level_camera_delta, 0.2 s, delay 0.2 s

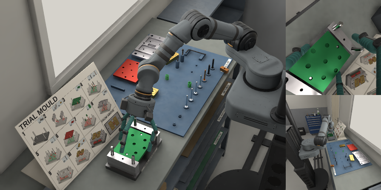R -54 1258 1096, -23 86 -45, -41 -50 -76, 126. Base. Camera 1331, 0 67 74, 100 1 0

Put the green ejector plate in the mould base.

R501507500500500500491
